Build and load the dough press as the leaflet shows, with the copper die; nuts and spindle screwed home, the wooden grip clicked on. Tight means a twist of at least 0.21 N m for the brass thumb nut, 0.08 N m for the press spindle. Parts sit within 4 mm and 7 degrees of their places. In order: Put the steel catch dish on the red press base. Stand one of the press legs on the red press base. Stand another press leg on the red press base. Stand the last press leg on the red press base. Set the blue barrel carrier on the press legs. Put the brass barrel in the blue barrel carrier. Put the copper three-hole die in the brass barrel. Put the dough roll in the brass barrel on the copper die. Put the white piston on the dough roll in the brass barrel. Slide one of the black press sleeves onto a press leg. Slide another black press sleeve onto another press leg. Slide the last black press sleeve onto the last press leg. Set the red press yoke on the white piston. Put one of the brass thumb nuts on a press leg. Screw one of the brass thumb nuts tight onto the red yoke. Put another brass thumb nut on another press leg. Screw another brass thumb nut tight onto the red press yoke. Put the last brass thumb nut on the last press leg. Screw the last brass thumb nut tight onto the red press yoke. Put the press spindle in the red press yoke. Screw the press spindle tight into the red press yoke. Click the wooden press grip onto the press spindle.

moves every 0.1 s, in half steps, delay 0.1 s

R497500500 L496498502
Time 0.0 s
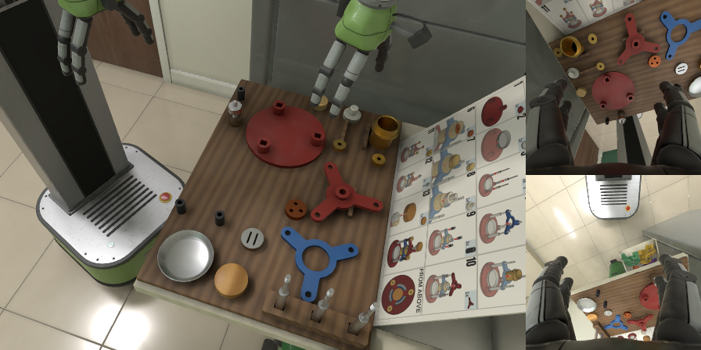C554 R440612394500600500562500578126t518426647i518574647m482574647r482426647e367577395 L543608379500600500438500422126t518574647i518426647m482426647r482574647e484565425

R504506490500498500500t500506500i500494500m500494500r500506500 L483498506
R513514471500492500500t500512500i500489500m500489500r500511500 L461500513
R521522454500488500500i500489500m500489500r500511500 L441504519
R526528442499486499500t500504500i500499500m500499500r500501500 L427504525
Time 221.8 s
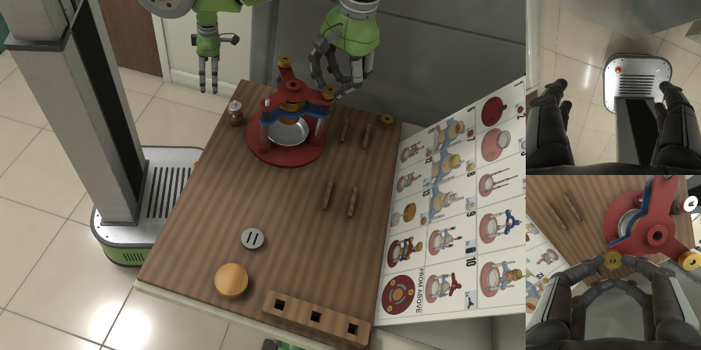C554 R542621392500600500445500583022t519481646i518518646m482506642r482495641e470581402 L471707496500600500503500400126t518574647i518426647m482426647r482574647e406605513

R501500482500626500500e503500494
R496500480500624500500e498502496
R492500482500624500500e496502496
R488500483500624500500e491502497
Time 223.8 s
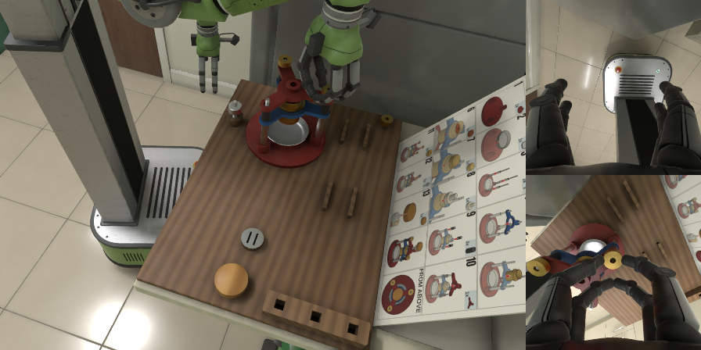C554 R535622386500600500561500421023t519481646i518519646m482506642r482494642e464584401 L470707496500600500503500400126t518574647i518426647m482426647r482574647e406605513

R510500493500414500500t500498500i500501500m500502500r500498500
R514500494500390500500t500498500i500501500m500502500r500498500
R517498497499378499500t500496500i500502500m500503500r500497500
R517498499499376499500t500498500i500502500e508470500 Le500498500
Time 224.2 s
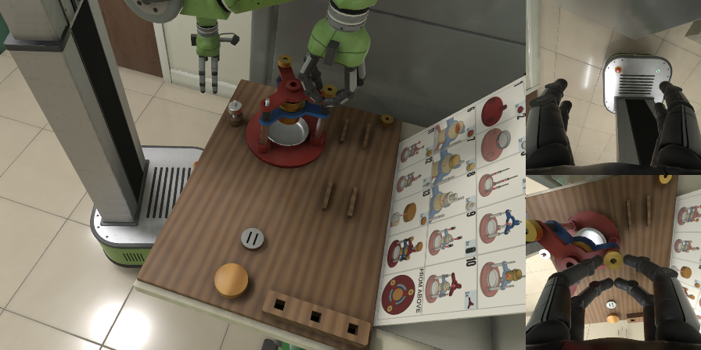C554 R537622385500600501594500466028t519478646i518522647m482508642r482492642e465581400 L470707496500600500503500400126t518574647i518426647m482426647r482574647e406605513

R516498504500374500500m500508502r500492502e508470500
R514498508500374500500m500510503r500489503e510480501
R515500511500374500500m500511503r500489504e509492503
R512500514500376500500m500508502r500492503e509498503
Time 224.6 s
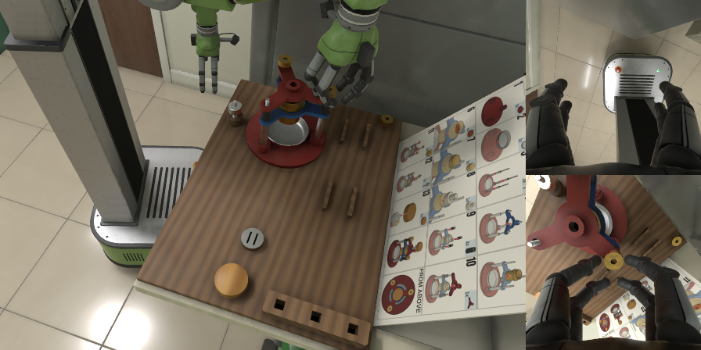C554 R541622385500600500585500553031t519476646i518524647m482515644r482485643e467576400 L470707496500600500503500400126t518574647i518426647m482426647r482574647e407604513

R506498517501376499500m500505502r500495502e504496504 Le500502500
R502498518501374499500r500497501e499498504
R498498520500374500500e497502506
R495498520499374499500m500501500e495506506
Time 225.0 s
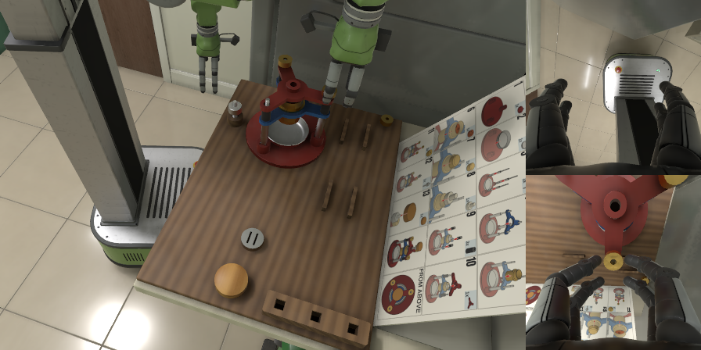C554 R543622389500600500501500600032t519476646i518524647m482523647r482477646e469575401 L470707496500600500503500400126t518574647i518426647m482426647r482574647e406604513

R491498519500374500500e492506506
R486498515500374500500e490506505
R483498512500374500500e486504503
R482500508500376500500e483504503
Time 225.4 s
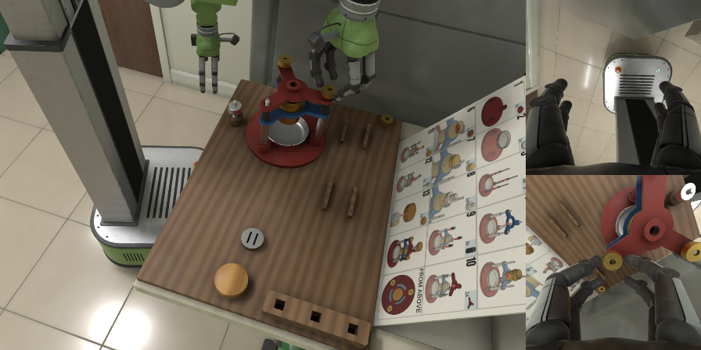C554 R541622392500600500422500563032t519476646i518524647m482524646r482477647e466576403 L470707496500600500503500400126t518574647i518426647m482426647r482574647e406605513

R479500505500376500500e485504502
R479500502500374500500e485506502
R480498498500374500500e486506501
R483498492500374500500e487504499
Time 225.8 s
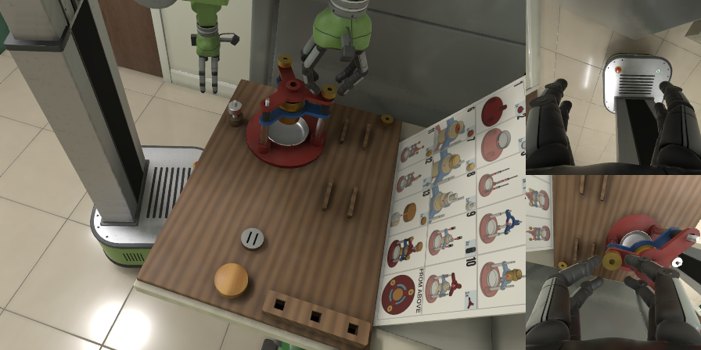C554 R538622393500600500401500490032t519476646i518524647m482524646r482477647e463577403 L470707496500600500503500400126t518574647i518426647m482426647r482574647e406605513

R484500488500374500500e489502498
R485500486500374500500e491502497
R488500483500374500500e494500497
R492498482500384500500e498496496
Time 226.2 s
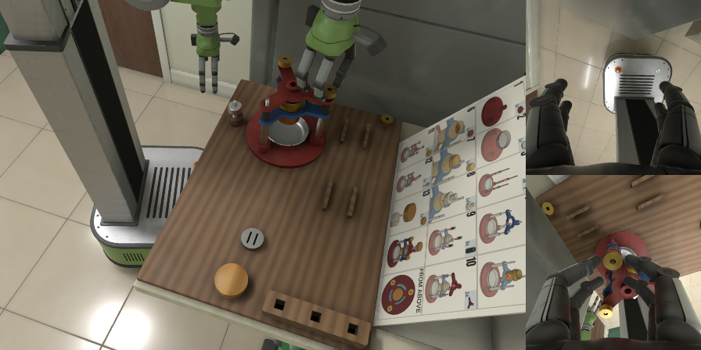C554 R535622391500600500447500415032t519476646i518524647m482524646r482477647e461578403 L470707496500600500503500400126t518574647i518426647m482426647r482574647e406605513

R497498489500424500500e500496497
hold
hold
R497498500500500500500
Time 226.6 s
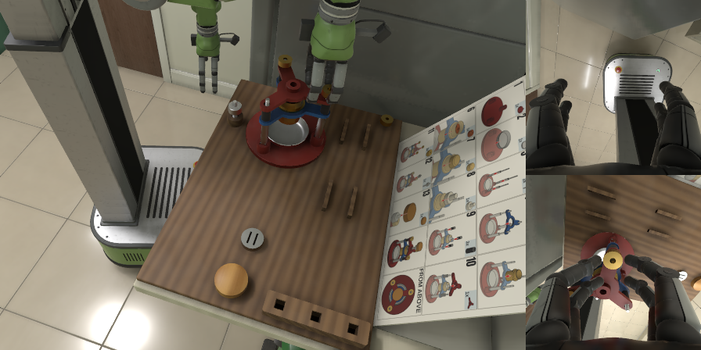C554 R534622389500600500500500400032t519476646i518524647m482524646r482477647e460577402 L470707496500600500503500400126t518574647i518426647m482426647r482574647e406605513

hold
hold
R500500500t500502500i500497500m500498500r500503500
R500500500500502500500t500504500i500495500m500495500r500505500
hold
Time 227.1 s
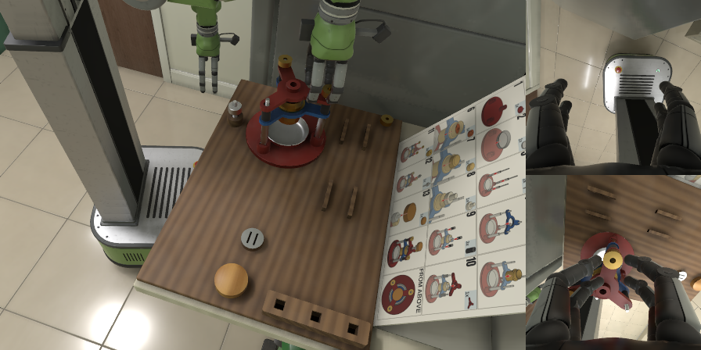C554 R534622389500600500500500400030t519477646i518523647m482523646r482478647e460577402 L470707496500600500503500400126t518574647i518426647m482426647r482574647e406605513

R499498501500502500500t500504500i500495500m500495500r500505500
R499498501500504500500t500501500i500498500m500499500r500501500
R499500501500512500500t500511496i500483493m500485494r500515494
R499500504500534500500t500521490i500469484m500472486r500528485
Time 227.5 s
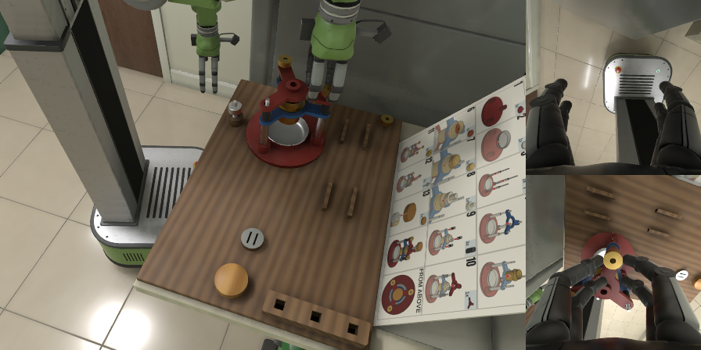C554 R534622389500600500497500400025t519479647i518520647m482519646r482482646e460577402 L470707496500600500503500400126t518574647i518426647m482426647r482574647e406605513

R500500508500560500500t500525488i500464480m500468482r500532482
R503498514500590500500t500523489i500467483m500480489r500520489
R506498517500612500500t500523490i500467484m500482491r500518491
R510498515500622500500t500522491i500468485m500483492r500517492e511508502
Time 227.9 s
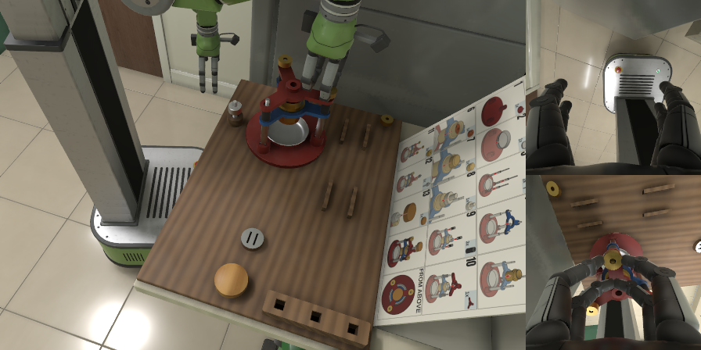C554 R535622391500600500449500414021t519481646i518518646m482506641r482495641e461580403 L470707496500600500503500400126t518574647i518426647m482426647r482574647e406605513

R513498512500624500500i500469485m500484492r500516492e514498502
R516498507500626500500t500520492i500470486m500485493r500515493e516496501
R516498504500626500500t500519492i500472487m500487493r500513493e517500499
R517498499500624500500t500517493i500474489m500489495r500511495e518498498
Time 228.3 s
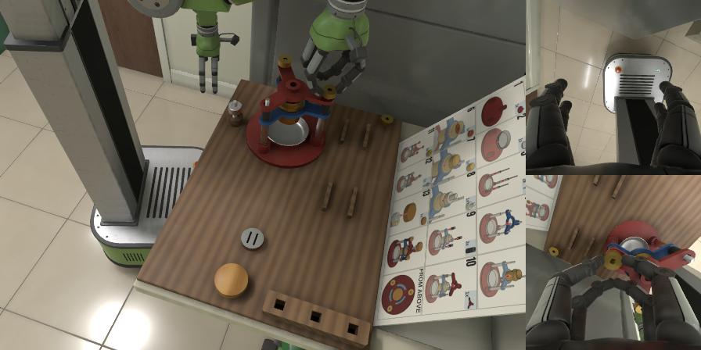C554 R538622393500600500401500485021t518481646i518518646m482506642r482495642e464581403 L470707496500600500503500400126t518574647i518426647m482426647r482574647e406605513

R517498497500624500500t500516494i500476490m500491496r500509496e518500498
R514498491500626500500t500515494i500477491m500492496r500508496e518504498 Le499500501
R512498487500626500500i500478491m500492496e515502495
R509498484499626499500t500514495i500479492m500493497r500507497e513500495
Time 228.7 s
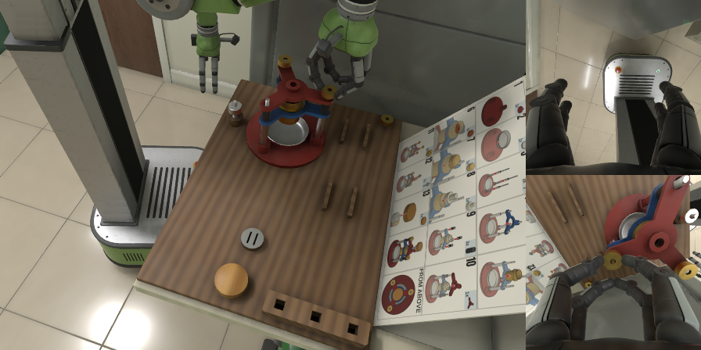C554 R542622392500600501435499576022t518481646i518519646m482506642r482495642e469581402 L471706496500600500503500400126t518574647i518426647m482426647r482574647e406605513

R505498483499626499500i500479492m500494497r500506497e510498495
R501498482500626500500t500513495i500480492e506500497
R498500482500624500500r500505497e503500494
R492500482500624500500i500481493m500495498e498500496
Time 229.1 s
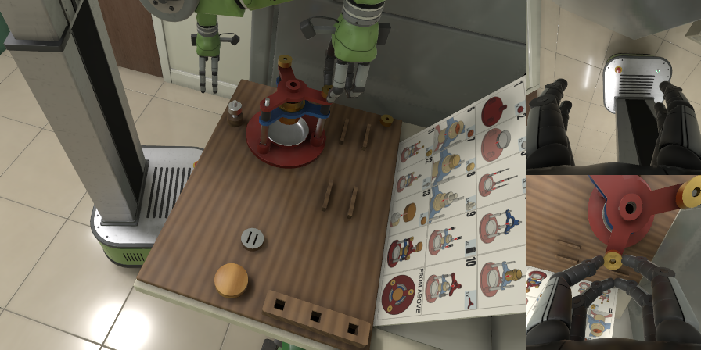C554 R543622389500600500507500600022t518481646i518519646m482507642r482495642e470581401 L471707496500600500503500400126t518574647i518426647m482426647r482574647e406605513

R488498483500626500500t500513496r500505498e494500497
R485498486500626500500e490500499
R483500489500624500500e487500499
R480500492500626500500t501512495i499481493r500505498e486502501
